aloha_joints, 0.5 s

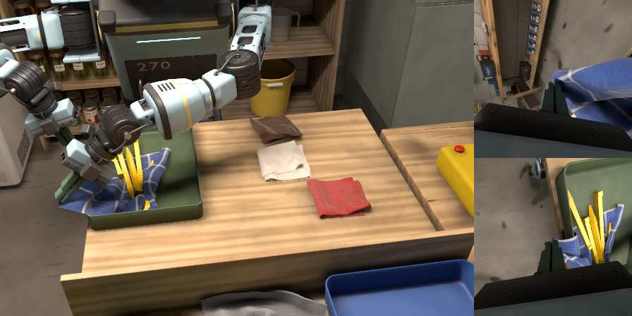R joints 131 77 -101 133 102 -73 54, 371 -269 66, 0 31 -95, 0 95 31, 2. L joints 119 -10 -96 60 93 -36 80, 575 -263 84, 24 -71 -66, -7 66 -74, 2. Torso joints 368. Base. Camera 1440 21 832, -78 10 -62, 14 99 -1
[2.071, -0.180, -1.673, 1.047, 1.626, -0.624, 1.396, 0.02, 2.287, 1.347, -1.764, 2.324, 1.784, -1.281, 0.941, 0.01, 0.368, 0.000, 0.000, 0.000]

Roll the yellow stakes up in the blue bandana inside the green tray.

[2.050, -0.193, -1.675, 1.032, 1.607, -0.592, 1.388, 0.00, 2.284, 1.345, -1.767, 2.333, 1.766, -1.286, 0.954, 0.01, 0.368, 0.000, 0.000, 0.000]
